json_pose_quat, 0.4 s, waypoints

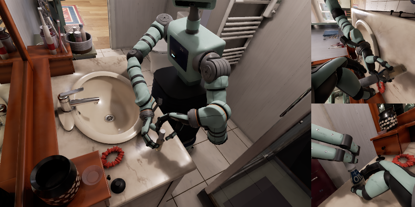R 412 387 49, -39 84 -37, 91 42 1, 21, tips 19 22 104, 21 55 105, 7 56 105. L 407 388 122, 71 16 -69, -22 98 0, 40, tips 13 -13 104, 19 -65 105, 6 -66 105. Camera 651 661 632, -40 -58 -71, -89 44 14
{"right": {"position": [0.412, 0.387, 0.049], "rotation": [0.470, -0.441, -0.701, -0.306], "gripper": 0.021, "thumb": [0.019, 0.022, 0.104], "index": [0.021, 0.055, 0.105], "middle": [0.007, 0.056, 0.105]}, "left": {"position": [0.407, 0.388, 0.122], "rotation": [0.393, -0.100, 0.913, 0.042], "gripper": 0.040, "thumb": [0.013, -0.013, 0.104], "index": [0.019, -0.065, 0.105], "middle": [0.006, -0.066, 0.105]}}

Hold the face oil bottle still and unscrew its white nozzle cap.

{"right": {"position": [0.412, 0.387, 0.043], "rotation": [0.471, -0.445, -0.699, -0.302], "gripper": 0.006, "thumb": [0.019, 0.058, 0.086], "index": [0.017, 0.037, 0.099], "middle": [0.005, 0.037, 0.097]}, "left": {"position": [0.409, 0.390, 0.126], "rotation": [0.124, -0.094, 0.988, 0.008], "gripper": 0.039, "thumb": [0.013, -0.014, 0.104], "index": [0.020, -0.064, 0.105], "middle": [0.006, -0.064, 0.105]}}
